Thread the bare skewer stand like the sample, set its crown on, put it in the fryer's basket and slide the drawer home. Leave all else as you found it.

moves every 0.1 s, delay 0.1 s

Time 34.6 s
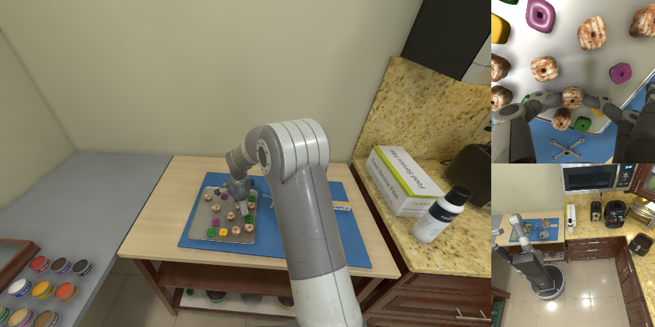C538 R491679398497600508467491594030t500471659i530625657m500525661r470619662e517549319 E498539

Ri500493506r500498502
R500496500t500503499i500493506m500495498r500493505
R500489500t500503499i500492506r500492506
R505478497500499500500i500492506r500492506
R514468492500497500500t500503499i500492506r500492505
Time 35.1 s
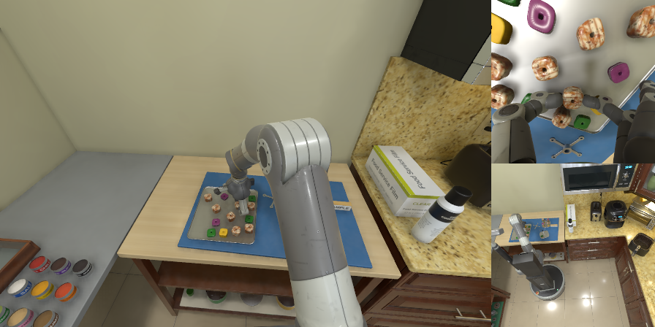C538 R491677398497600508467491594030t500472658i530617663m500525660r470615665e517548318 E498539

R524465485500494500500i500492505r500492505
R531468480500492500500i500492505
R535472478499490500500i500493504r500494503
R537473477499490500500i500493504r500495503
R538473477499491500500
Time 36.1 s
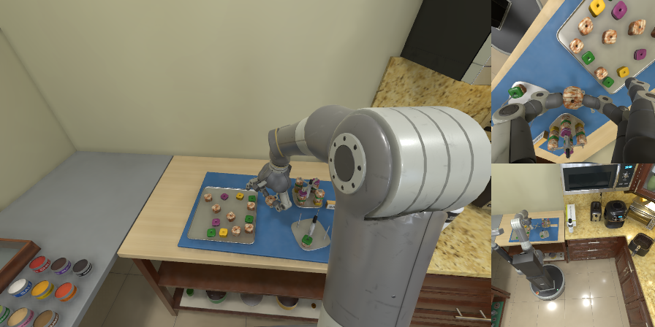C538 R524647377494600508440490579030t500472658i530600674m500525660r470601674e535529286 E498539

R542503474499491500500
R544504473499492500500
R543504474500492500500
R541504475500491499500
R535503478499492499500
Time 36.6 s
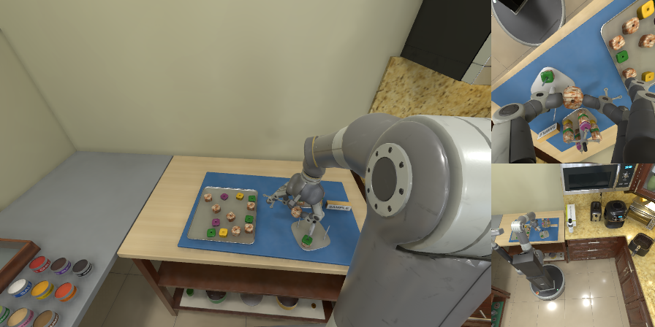C538 R546647363493600507426490567030t500472658i530600674m500525660r470600674e538526276 E498539

R524503485499495499500
R513502492
R505500497500499500500
hold
hold
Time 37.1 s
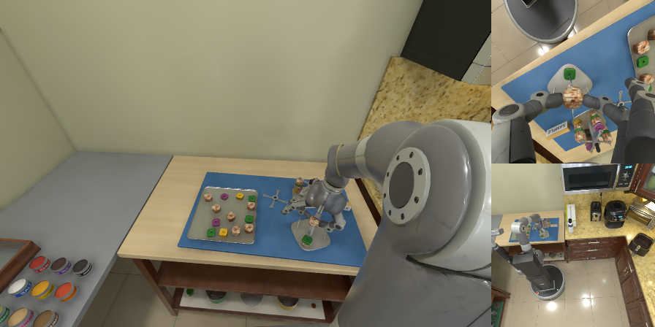C538 R558648356493600506421491560030t500472658i530600674m500525660r470600674e540526272 E498539

R499500501499500499500
hold
hold
R498505497
R496510494
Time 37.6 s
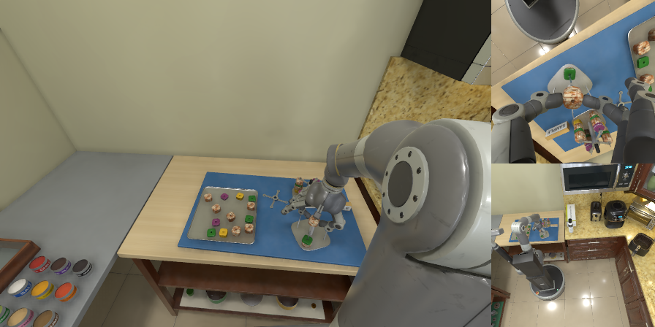C538 R558648356493600505420492560030t500472658i530600674m500525660r470600674e540526273 E498539

R496514495
R498515497
R499514499
R500513499
R500516500
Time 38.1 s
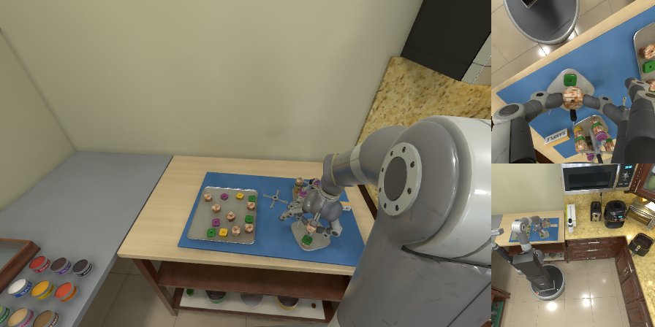C538 R556655354493600505420492560030t500472658i530600674m500525660r470600674e540526275 E498539

R500521500
R500525500
R500524500
R500518500
R500511500
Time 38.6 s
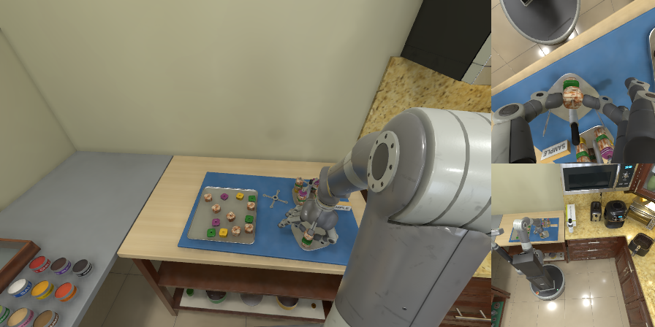C538 R556667354493600505420492560030t500472658i530600674m500525660r470600674e542528283 E498539

R500505499
hold
R500500500
hold
Rm500497500
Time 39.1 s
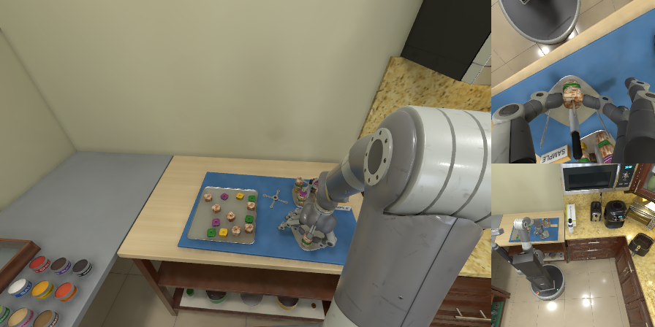C538 R556670354493600505420492560030t500472658i530600674m500525660r470600674e543529286 E498539

R500499500t500501500m500499500
R500497500t500499500m500501500
R500493500t500497500m500502499
R500488500t500496500m500503499
R498475502t500495501m500504500
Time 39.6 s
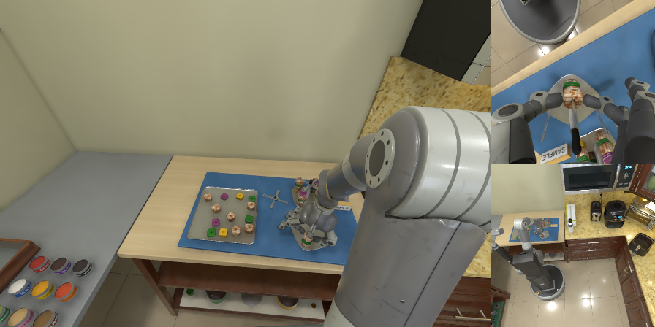C538 R556668354493600505420492560033t500470658i530600674m500527660r470600674e542529284 E498539

R494463505500501500500t500496500i500512493m500504500r500512493
R487464511500507500500i500516490r500516490
R480473518499513500500i500516490m500502500r500519487
R473483525499516500500i500514490
R469489529499517500500i500510492r500509492
